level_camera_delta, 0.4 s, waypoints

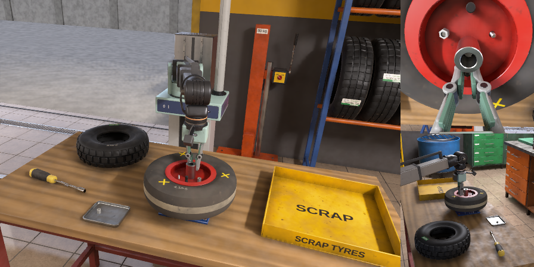R 5 457 838, 0 100 0, -99 0 15, 9. Base. Camera 586, 2 39 92, 100 -5 0

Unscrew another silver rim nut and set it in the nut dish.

R501500501500377500491 B500500500
